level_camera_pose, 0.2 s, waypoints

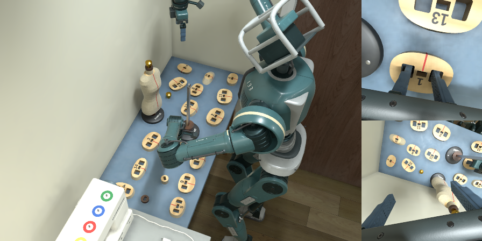R 3 1115 1412, 1 100 1, 17 0 -98, 110. L -18 1548 1069, 1 100 0, -32 0 -95, 38. Base. Camera 1567, 0 78 63, 100 0 0
R501779603501600501517500402110 L496887517501600500468500405038 B500500500

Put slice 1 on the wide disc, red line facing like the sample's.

R501779603501600501517501402110 L495887517500600500468500405000
